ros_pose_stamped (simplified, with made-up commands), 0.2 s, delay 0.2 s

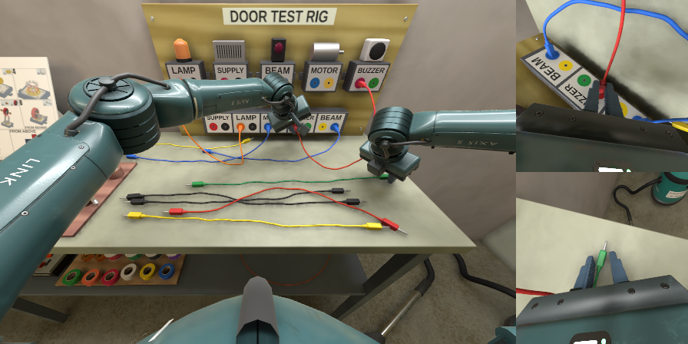R 481 -355 17, 29 -50 -81, -87 -49 0, 27. L 654 -128 71, 55 -41 -72, -1 87 -50, 11. Base. Head 0 40. Camera 112 1 335, 77 0 -64, 0 -100 0
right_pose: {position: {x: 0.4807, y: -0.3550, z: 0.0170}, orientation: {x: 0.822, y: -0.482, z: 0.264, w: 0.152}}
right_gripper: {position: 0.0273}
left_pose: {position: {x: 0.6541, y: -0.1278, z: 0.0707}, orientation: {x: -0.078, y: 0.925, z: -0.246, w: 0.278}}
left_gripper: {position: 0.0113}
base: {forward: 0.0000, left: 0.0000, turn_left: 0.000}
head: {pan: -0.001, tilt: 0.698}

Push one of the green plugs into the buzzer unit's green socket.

right_pose: {position: {x: 0.4821, y: -0.3555, z: 0.0154}, orientation: {x: 0.822, y: -0.482, z: 0.262, w: 0.152}}
left_pose: {position: {x: 0.6486, y: -0.1275, z: 0.0695}, orientation: {x: -0.080, y: 0.920, z: -0.249, w: 0.292}}
left_gripper: {position: 0.0003}
base: {forward: 0.0006, left: -0.0002, turn_left: 0.000}
head: {pan: -0.003, tilt: 0.697}
